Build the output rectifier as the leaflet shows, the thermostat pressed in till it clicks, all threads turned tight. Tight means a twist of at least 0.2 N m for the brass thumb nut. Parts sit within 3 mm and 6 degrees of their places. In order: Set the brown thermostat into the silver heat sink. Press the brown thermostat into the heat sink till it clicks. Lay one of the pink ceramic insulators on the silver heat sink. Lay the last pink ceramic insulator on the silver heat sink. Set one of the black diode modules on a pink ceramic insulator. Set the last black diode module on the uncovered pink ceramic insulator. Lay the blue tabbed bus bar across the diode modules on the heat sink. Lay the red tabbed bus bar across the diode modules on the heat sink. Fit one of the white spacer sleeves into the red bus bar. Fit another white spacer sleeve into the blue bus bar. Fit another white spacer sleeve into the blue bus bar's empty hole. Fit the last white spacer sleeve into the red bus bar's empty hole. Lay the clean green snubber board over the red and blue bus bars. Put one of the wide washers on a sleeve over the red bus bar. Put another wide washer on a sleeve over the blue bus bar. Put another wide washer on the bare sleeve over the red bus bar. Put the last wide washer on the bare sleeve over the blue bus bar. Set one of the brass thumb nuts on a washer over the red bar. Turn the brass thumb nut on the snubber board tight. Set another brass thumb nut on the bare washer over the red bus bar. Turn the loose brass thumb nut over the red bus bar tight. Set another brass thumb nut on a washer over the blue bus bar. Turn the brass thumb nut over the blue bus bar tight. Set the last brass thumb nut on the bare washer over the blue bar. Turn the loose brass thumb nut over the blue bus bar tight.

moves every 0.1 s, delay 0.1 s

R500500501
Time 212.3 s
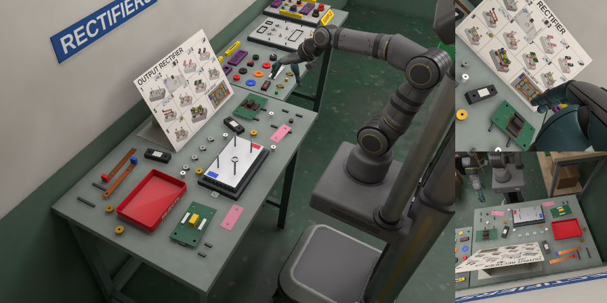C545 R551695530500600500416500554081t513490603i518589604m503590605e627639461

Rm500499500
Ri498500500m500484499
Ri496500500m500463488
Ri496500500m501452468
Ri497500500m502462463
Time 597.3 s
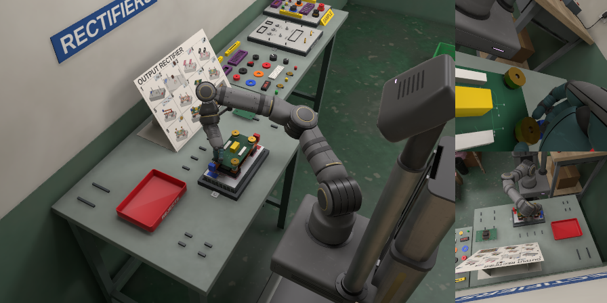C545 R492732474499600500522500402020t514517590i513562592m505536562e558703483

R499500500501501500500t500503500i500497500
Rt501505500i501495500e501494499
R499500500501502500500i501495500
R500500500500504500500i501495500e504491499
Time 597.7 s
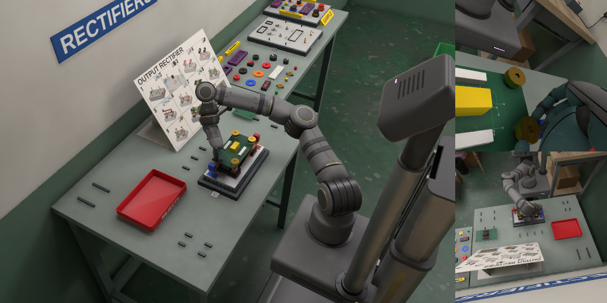C545 R492732474499600501521501402016t514519591i514559592m505536562e558703483

R500500500500512500500t500497500i501495500
R500500500499523499500i500497500
R500500501499541499500t500506498i501494497m500500499
R500500502499557500500t501515495i502487493m500500497
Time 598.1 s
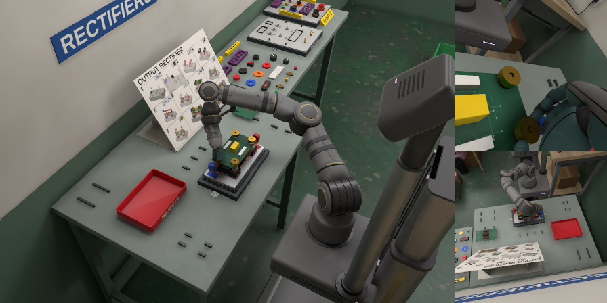C545 R492732474500600501504501400016t514518591i515555592m505536562e561700483

R500499502500568500500t502520492i504483489e566478500
R500499502500573500500i503484490m500500497
R501499501500574500500t502520491i504481489m500500497
R501499501500574501500
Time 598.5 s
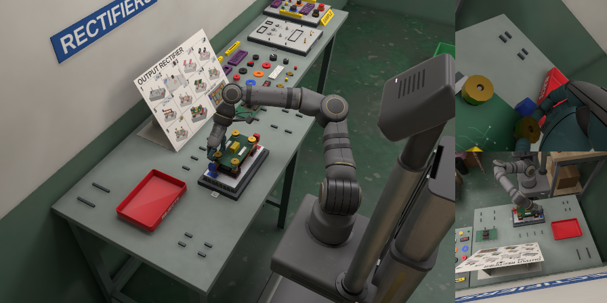C545 R491732475501600501441501419012t514521590i515554591m505536559e580693484

R501499500500574501500m500500497
R501498500500574501500t503519490
R501498500500574501500e487431400
R501498500500574501500m500500498
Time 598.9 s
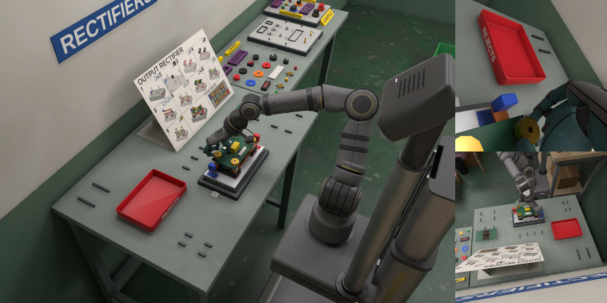C545 R492732475501600500400501505011t513522591i515554592m505536556e593672465

R501500499500572500500
R501502499499571500500e458483440
R500502499499571500500m500501498
R500501499501573500500
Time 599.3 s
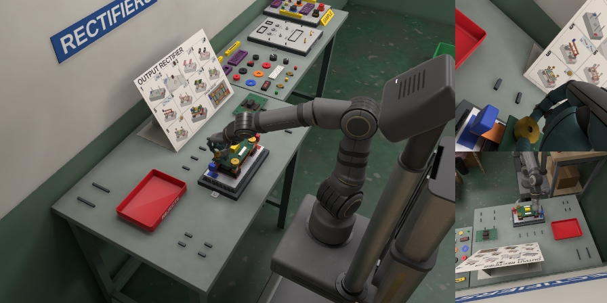C545 R493732475500600498438502579011t514522591i515555592m505536554e581657434

R500501499502574499500
R500500499501574500500
R499500499501574500500
R499500499500574500500
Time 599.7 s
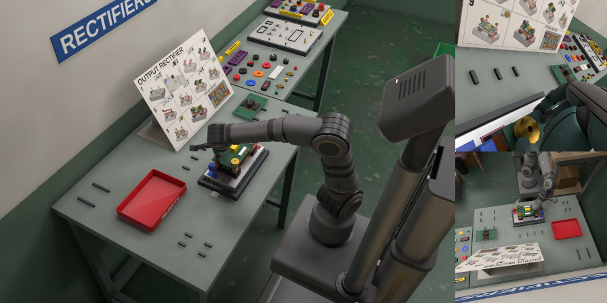C545 R493732475499600499520501598011t514522591i515555592m505537553e562659421

R499500499500573500500e431543490
R498500499499572500500
R498500499499567501500e453538521
R498500499499561501500
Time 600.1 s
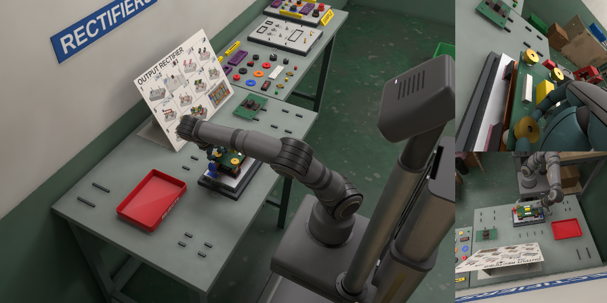C545 R493732474498600500588502548011t514522591i515555592m505537553e538672415

R499500499499554502500
R499500499499547501500
R499500500499532501500e491510519
hold
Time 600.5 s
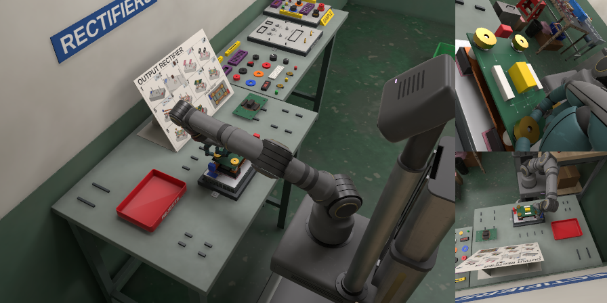C545 R492732474497600502599503487012t514522591i515555592m505537553e528682423

hold
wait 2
R500500501500500500500
hold
hold
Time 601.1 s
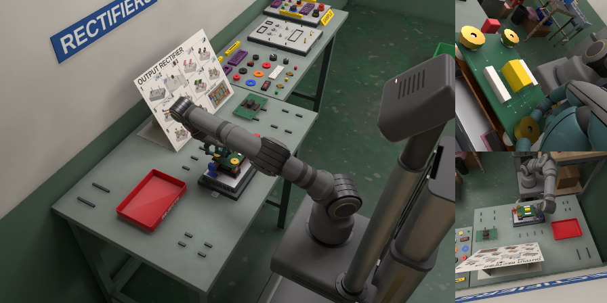C545 R492732474497600502597503478011t513522591i515555592m505537553e527683426

hold
R500500499499498501500t502513494i502487493
R500500499499494501500t500503499i500496499e500500493
R500500499499482500500t500499500i500501500
R500499499500469499500t500498500
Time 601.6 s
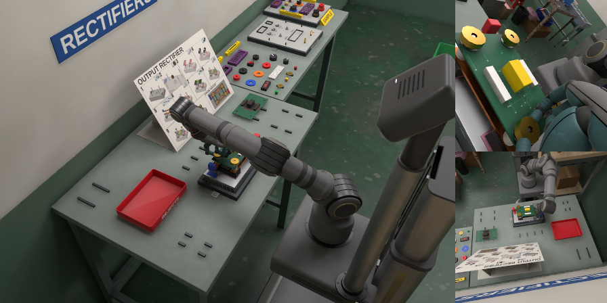C545 R492732475497600501598503479012t513522591i515555592m505537553e527683426

R500498499500451498500t499498500i500502500
R500497500500438498500t499497500i500502500
R501496501500430498500t499494500i500507500m500499502e539466467
R501497501500428498500t500496499i499507499m500500505e551459477
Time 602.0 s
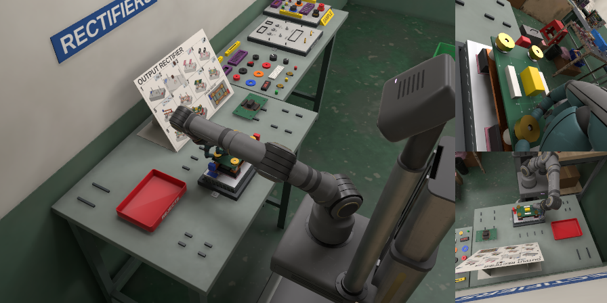C545 R492732474498600500596502527016t513519592i514558593m505537553e531679417

R501498501501427498500i499505499m500499507
R500499501501427499500t501501499i499501499m500499506e568458508
R499500501500427500500i500499500m500500505
R499502501499427500500
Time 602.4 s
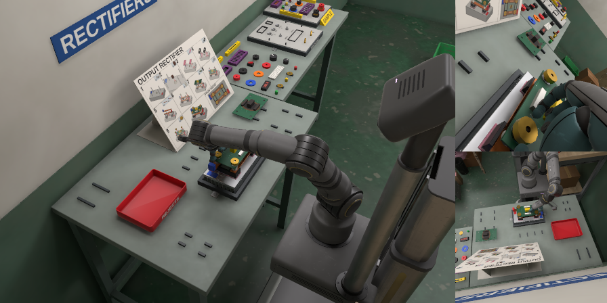C545 R493731475500600500543500590022t513516591i514564592m505536559e550665412

R498503501499427500500i500499500e576480569
R498504500500431500500
R498502501500452501500
R499501500501475501500
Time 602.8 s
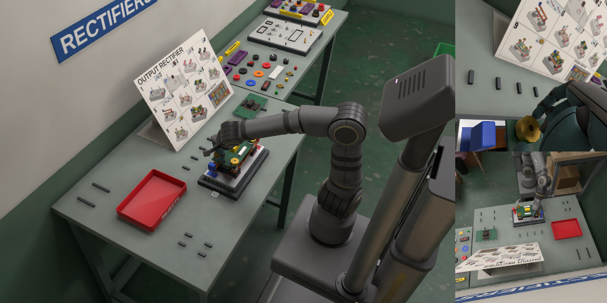C545 R493732475501600499459501591020t514517590i514562592m505537562e575657431

hold
hold
R500499501
Rt500502500i500497500
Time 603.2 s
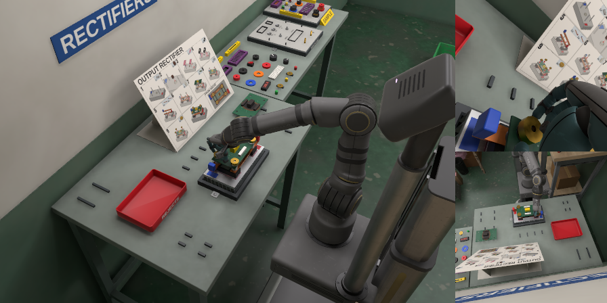C545 R492733475501600501440500580020t514517590i514562592m505537562e581658438

R500499502t501504500i501495500
Ri501495500
R500499503t501504500i501495500
R500499503i500495500
Rt500502500i500495500
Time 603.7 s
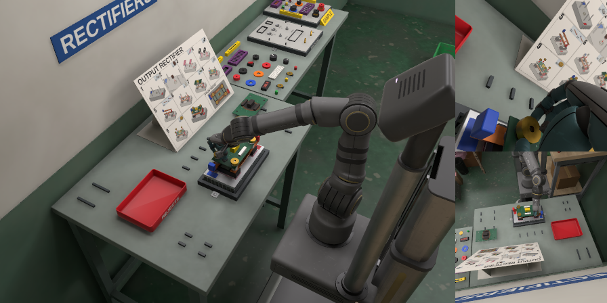C545 R492732475500600500440500580014t514520590i514557592m505537562e581658438

R500500502499501500500t499501499i500497498
R500500501499502500500t500509496i502491495m500500498
R500500501500504500500t501516493i503485491m500500497
R500500501500512500500t501518492i503484491
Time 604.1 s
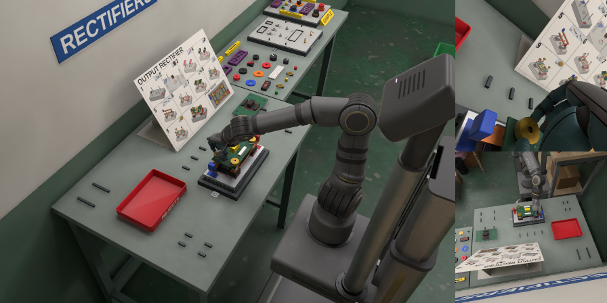C545 R492732476501600500441501581012t514521590i515555591m505537562e581658438

R500500501500520500500t502520491i504481490m500500497
R500500501500529500500m500500497
R500500500500534500500
R501500500500537500500m500500497e462504456
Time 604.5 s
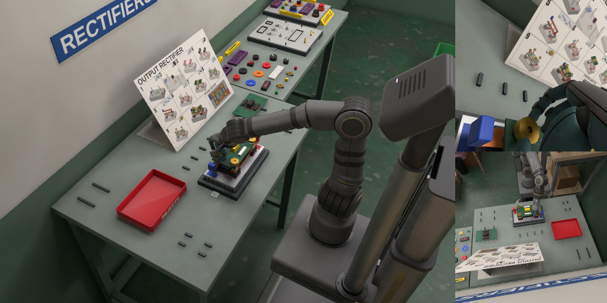C545 R492732476500600500458500591011t513522591i516554592m505537558e576657432

R501500501500538501500
R501500501500537501500
R502500500500537500500t505520489i504481488m500500498
R502501500500537500500
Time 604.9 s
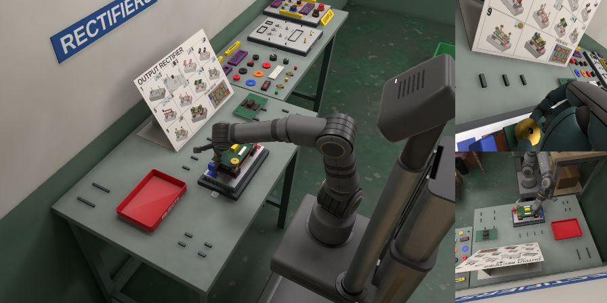C545 R492732475500600500500500600011t512522591i515555592m505537555e562659418

R502501500500536500500e463519484
R501501500500530500500
R501501500499522500500m500501499
R501501500499516500500
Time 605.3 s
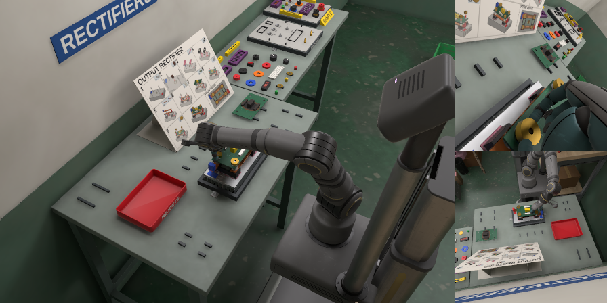C545 R492732475500600500536500593011t511522591i515555592m505537554e550665411

R501501500500514500500
R501501500500513500500
R501501500500513500500
R500500501500499500500t509520489
